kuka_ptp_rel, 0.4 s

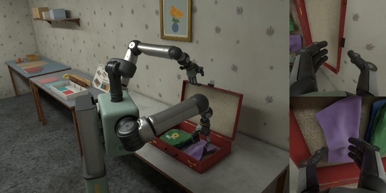R joints 108 0 -122 75 -57 29 55, 572 38 88, -5 11 -99, -41 91 12, 56, tips 0 -38 145, 23 36 147, 0 36 147, -23 36 147. L joints 153 18 -128 97 -75 11 -1, 638 209 468, 64 30 -71, 65 27 71, 53, tips 0 36 145, 23 -35 146, 0 -35 147, -23 -35 147. Torso joints 688. Base. Camera -84 -1147 949, 23 90 -36, 96 -27 -6

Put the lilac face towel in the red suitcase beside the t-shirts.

R: PTP_REL {A1 0.89, A2 -0.83, A3 -1.12, A4 -0.14, A5 -1.41, A6 -0.65, A7 -0.27}
R: GRIP(59.1)
L: GRIP(52.9)
